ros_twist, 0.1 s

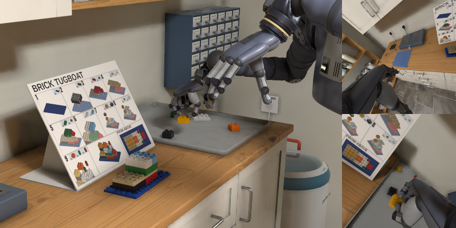R 390 -462 79, 0 -1 -100, 77 -64 1, 7, tips 18 30 107, 18 61 109, 6 44 64, -9 41 57, -21 40 52. L 460 282 329, 0 0 -100, -100 0 0, 96, tips 15 12 123, 21 -106 124, 4 -106 125, -13 -107 122, -28 -104 102. Camera 800 1291 589, -20 -94 -27, -98 20 2

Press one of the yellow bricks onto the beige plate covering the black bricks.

right_twist: {linear: {x: 0.119, y: 0.210, z: 0.024}, angular: {x: 0.00, y: 0.00, z: 0.00}}
right_gripper: {position: 0.000}
right_thumb: {thumb_x: 0.000, thumb_y: 0.000, thumb_z: 0.000}
right_index: {index_x: 0.000, index_y: 0.000, index_z: 0.000}
right_middle: {middle_x: 0.000, middle_y: 0.000, middle_z: 0.000}
right_ring: {ring_x: 0.000, ring_y: 0.000, ring_z: 0.000}
right_little: {little_x: 0.000, little_y: 0.000, little_z: 0.000}
left_twist: {linear: {x: 0.000, y: 0.000, z: 0.000}, angular: {x: 0.00, y: 0.00, z: 0.00}}
left_gripper: {position: 0.096}
left_thumb: {thumb_x: 0.000, thumb_y: 0.000, thumb_z: 0.000}
left_index: {index_x: 0.000, index_y: 0.000, index_z: 0.000}
left_middle: {middle_x: 0.000, middle_y: 0.000, middle_z: 0.000}
left_ring: {ring_x: 0.000, ring_y: 0.000, ring_z: 0.000}
left_little: {little_x: 0.000, little_y: 0.000, little_z: 0.000}
